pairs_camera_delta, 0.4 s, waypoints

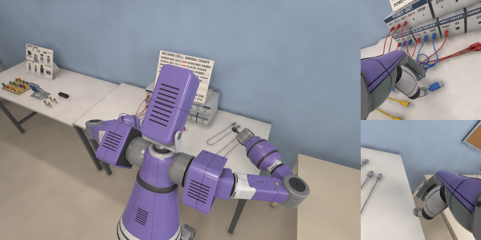R 394 164 1142, 1 66 76, 90 -33 27, 25, tips 15 27 124, 24 67 125, 7 66 125, -10 41 66. L -169 80 1445, 14 69 71, 12 70 -71, 25, tips 15 -27 125, 24 -67 125, 6 -67 125, -10 -40 66. Base. Camera 1113, -3 -72 -69

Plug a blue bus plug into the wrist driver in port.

R: position x=+0 y=+0 z=+0 grip=+1 thumb thumb_x=+0 thumb_y=+0 thumb_z=+0 index index_x=+0 index_y=-1 index_z=+0 middle middle_x=+0 middle_y=+0 middle_z=+0 ring ring_x=+0 ring_y=+0 ring_z=+0 | L: position x=+17 y=+32 z=+32 rotation rx=+0.0 ry=+0.2 rz=+0.2 grip=+1 thumb thumb_x=+0 thumb_y=+1 thumb_z=-1 ring ring_x=+0 ring_y=+0 ring_z=-1
